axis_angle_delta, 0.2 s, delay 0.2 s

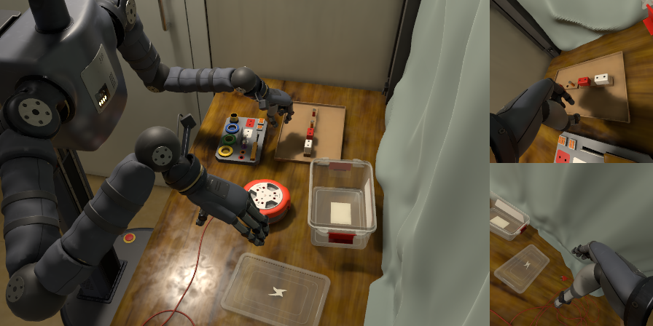R 490 -312 383, 0 0 -100, 100 0 0, 96, tips 15 -12 123, 21 106 124, 4 106 125, -13 107 122, -28 104 102. L 497 337 76, 4 3 -100, -84 -53 -5, 11, tips 15 -28 124, 15 -65 126, 6 -43 74, -10 -40 66, -21 -39 59. Base. Camera 646 -854 1123, -16 68 -72, 98 19 -4

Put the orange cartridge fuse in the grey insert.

right position: 0.0 0.0 0.0
left position: 7.4 4.8 -0.2; rotation: 0.07 -0.76 -0.65 0.8; gripper: 1.1; thumb: 0.0 0.0 0.0; index: 0.0 0.0 0.0; middle: 0.0 0.0 0.0; ring: 0.0 0.0 0.0; little: 0.1 0.0 -0.1
base: 0.0 0.0 0.0
